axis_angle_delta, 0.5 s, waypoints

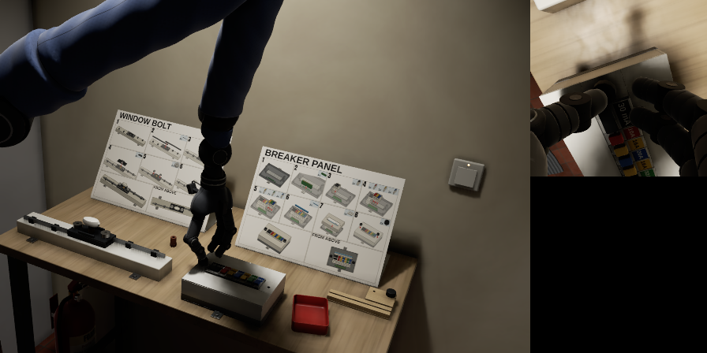R 217 -656 104, 0 0 -100, 60 -80 0, 21, tips 0 -22 176, 15 21 179, -15 22 178. Base. Camera -966 -582 829, 90 -15 -40, -12 -99 9

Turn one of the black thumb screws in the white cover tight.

position: 0.1 0.5 0.4; rotation: -0.04 0.00 1.00 17.6; gripper: 2.7; thumb: 0.0 -0.3 0.2; index: 0.0 0.0 0.0; middle: 0.0 0.0 0.0
base: 0.0 0.0 0.0
